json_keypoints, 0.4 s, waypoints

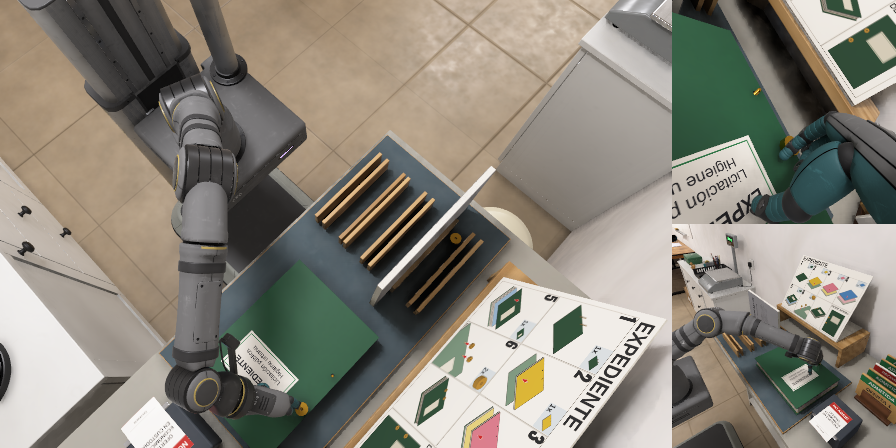R 560 -266 912, 1 0 -100, 92 40 1, 28, tips 13 10 104, 12 66 105, 5 36 62. Base. Camera 605 -162 1833, -21 21 -95, 72 69 0
{"arm": {"points": [559.2, -266.2, 1031.8, 538.3, -275.3, 911.6, 582.5, -256.0, 912.1], "thumb": [12.6, 10.2, 104.4], "index": [12.1, 66.0, 105.0], "middle": [5.5, 36.2, 62.4]}, "base": [0.0, 0.0, 0.000]}

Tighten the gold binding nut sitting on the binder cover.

{"arm": {"points": [586.2, -257.8, 1031.2, 564.0, -267.3, 911.1, 609.3, -247.4, 911.4], "thumb": [12.7, 10.3, 104.4], "index": [13.0, 68.6, 105.1], "middle": [5.5, 36.3, 61.9]}}
